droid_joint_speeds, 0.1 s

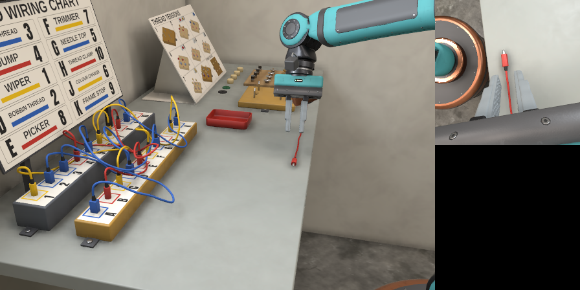R joints 26 -11 118 22 89 52, 471 -111 77, -6 44 -90, 99 13 0, 21. Base. Camera 359 843 455, 28 -87 -41, -95 -31 0

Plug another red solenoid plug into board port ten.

[0.05, 0.02, 0.04, 0.08, 0.04, 0.02, 0.81, 0.000, 0.000, 0.00]
